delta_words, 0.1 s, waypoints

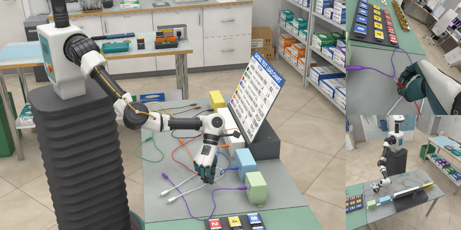R 93 924 1294, 7 100 -5, -52 0 -85, 8, tips 15 35 124, 23 59 125, 6 56 125, -10 40 64, -21 39 58. Base. Camera 969, -3 44 90, 100 6 0

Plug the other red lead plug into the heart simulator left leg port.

R left 8 up 28 away 21 ccw 9 close 8t502521492i499491496m499489495r500500497l501501498 B500500500
